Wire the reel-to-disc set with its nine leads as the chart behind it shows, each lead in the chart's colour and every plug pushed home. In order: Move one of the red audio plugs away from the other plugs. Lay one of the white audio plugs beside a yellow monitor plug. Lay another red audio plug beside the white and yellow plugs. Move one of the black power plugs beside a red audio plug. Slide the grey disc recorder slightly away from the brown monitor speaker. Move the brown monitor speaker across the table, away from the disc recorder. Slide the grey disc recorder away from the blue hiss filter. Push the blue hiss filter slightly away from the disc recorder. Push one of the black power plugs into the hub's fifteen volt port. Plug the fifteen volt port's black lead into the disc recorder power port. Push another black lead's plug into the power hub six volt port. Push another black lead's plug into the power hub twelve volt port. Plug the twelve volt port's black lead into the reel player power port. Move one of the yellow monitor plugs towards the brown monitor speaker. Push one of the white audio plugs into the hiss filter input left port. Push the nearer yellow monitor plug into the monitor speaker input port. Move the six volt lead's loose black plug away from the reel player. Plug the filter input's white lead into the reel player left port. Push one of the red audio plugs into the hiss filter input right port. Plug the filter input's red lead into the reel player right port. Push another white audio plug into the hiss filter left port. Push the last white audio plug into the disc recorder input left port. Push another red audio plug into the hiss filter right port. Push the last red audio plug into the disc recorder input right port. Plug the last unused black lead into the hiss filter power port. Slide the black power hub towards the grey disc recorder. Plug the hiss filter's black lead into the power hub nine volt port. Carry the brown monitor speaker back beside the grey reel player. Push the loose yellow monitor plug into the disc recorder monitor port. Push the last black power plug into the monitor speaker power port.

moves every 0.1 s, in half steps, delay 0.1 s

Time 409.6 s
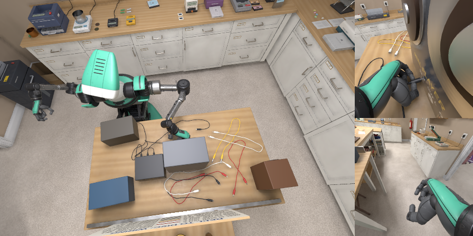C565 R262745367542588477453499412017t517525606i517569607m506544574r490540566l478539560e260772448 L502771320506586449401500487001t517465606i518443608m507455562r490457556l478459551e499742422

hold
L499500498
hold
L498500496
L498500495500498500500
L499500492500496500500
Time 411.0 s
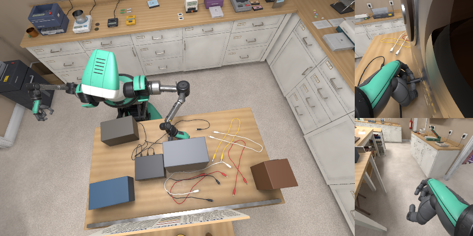C565 R262744367542588477453499412017t517525606i517569607m506544574r490540566l478539560e260772448 L502771318510586450402500480000t514464605i518443608m507455562r490457556l478459551e499741417

L500502480
hold
R501500493t500502500i500499500 Lt507481488i505521485
R510494483500504500500t500502499i500498499r500500499 L500502491500506500500t503492496i502510495
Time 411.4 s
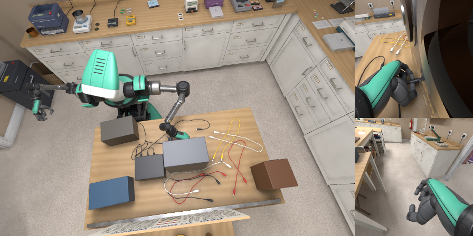C565 R262744367542587476453499412017t517525606i517569607m506544574r490540566l478539560e260772448 L502771318510586450402500479000t513463604i518443608m507455562r490457556l478459551e499740416

R521488469500510500500t500501500i500499500 L499502503500510500500t500501500i500501500
R537476451502518499500t500502499i500498499 L499502503502508499500t500501500i500499500
R553464435502522499500t501506498i501494498m500500497r500501498l501501498e456442460 L498502501t500502500i500499500
R566464425500524500500t501500500i500500501m500500501r500500501l501500500e449436444 L498496505t500503500i500498500
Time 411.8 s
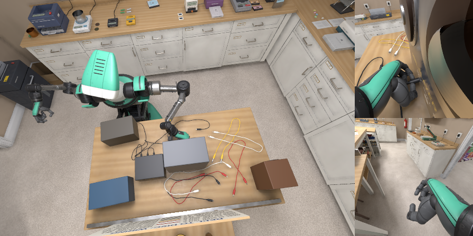C565 R267741360540588473445500417014t517527606i517567607m506544574r490540566l478539560e257767447 L502771318508586450401500484002t513465605i518441609m507455562r490457556l478459551e499741418

R574470420500522500500t500498501m500500501r500500501e452428431 L497490512t500505500i500496499m500500501r500500501
R578478420499516498500e457428412 L496480526500502500500t502508501i499491499m500501505r500501502l500501504
R579478422499512498500e463430396 L493466538500504500500t503506501m500501506r500502506l500501503
R578484424500512500500e473436383 L490468557502512499500t503503501i499496500m500500506r500501504l501502506
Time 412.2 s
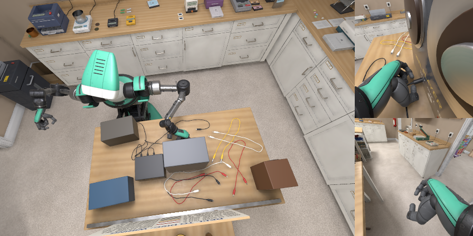C565 R283735343536588469434500425014t517527606i517568608m506544574r490540566l479539560e246752432 L501768322508586450401500485012t514472605i518434608m507456565r490458557l478459553e499741421

R577484427500512500500e486442373 L490464568500522500500t502501501m500500506r500501506l501501504
R563488440499510498500 L491468578501532502500i500501500m500500505r500501505l500500503
R545490458499506498500 L489468585503536501500m499501504r500502503l500500502
R523494479 L487468591502538499500t501500500r500500502
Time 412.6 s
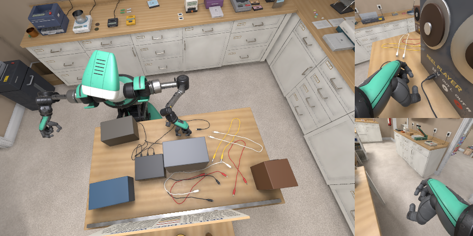C565 R297732329533588467428501430015t517526606i517568608m506544574r490540566l479539560e243741407 L499761336499587450400500502015t516474606i517432608m507456573r490460565l478460558e498746436

L486468592502538499500r500500501e460558594
R500500500 L487470589502540499500
L488470588503540501500
L488470588503538501500
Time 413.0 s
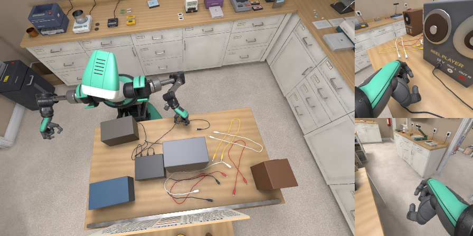C565 R299732328533588466428501431015t517526606i517568608m506544574r490540566l479539560e244739401 L495754358484587453405500533014t517474606i517432608m506457574r490460566l478461559e488760460

L488468588503538501500e458554538
L488470588502540499500e461550526
L490470587503540501500e469540518
L490470587503538501500e471518524
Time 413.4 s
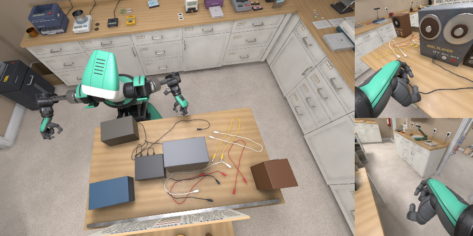C565 R299732328533588466428501431015t517526606i517568608m506544574r490540566l479539560e244739402 L492749374474587459416501554014t517474606i517432608m506457574r490460566l478461559e481768465

L489470584503538501500e477506523
L490476568503532501500
L495482548501522502500
L498490525501512502500
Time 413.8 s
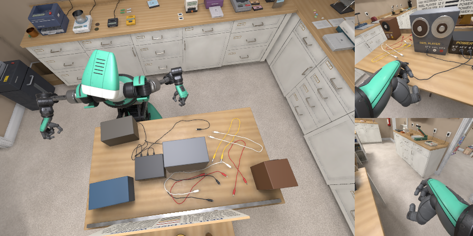C565 R299732328533588466428500431015t517526606i517568608m506544574r490540566l479539560e244739402 L489743390465588467431500573014t517474606i517432608m506457574r490460566l478461559e476772469

L500494509
L499498503
hold
L500500500
B500502500
